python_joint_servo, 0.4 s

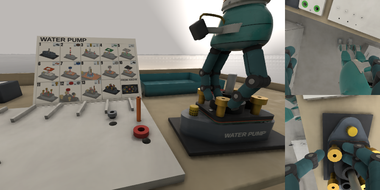R joints 56 89 -33 136 100 -94 80, 310 -292 110, -1 1 -100, 95 -31 -1, 30, tips 0 -23 145, 12 25 146, -12 24 147. L joints 138 85 -83 101 -51 114 -37, 344 275 398, 0 0 -100, 0 -100 0, 126, tips 0 75 145, 12 -74 147, -12 -74 147. Torso joints 473. Base. Head -29 18. Camera 190 -45 189, 83 -45 -31, -48 -88 0
right.servo_j([0.974, 1.558, -0.578, 2.370, 1.744, -1.633, 1.403])
right.gripper.move(0.030)
right.move_thumb(0.000, -0.023, 0.145)
right.move_index(0.012, 0.025, 0.146)
right.move_middle(-0.012, 0.024, 0.147)
left.servo_j([2.405, 1.476, -1.442, 1.756, -0.889, 1.995, -0.644])
left.gripper.move(0.126)
left.move_thumb(0.000, 0.075, 0.145)
left.move_index(0.012, -0.074, 0.147)
left.move_middle(-0.012, -0.074, 0.147)
torso.move(0.473)
base.move(0.000, 0.000, 0.000)
head.move(-0.499, 0.319)

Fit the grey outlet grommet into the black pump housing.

right.servo_j([1.004, 1.553, -0.568, 2.358, 1.772, -1.659, 1.406])
right.gripper.move(0.029)
right.move_index(0.012, 0.023, 0.146)
right.move_middle(-0.012, 0.022, 0.147)
head.move(-0.496, 0.317)
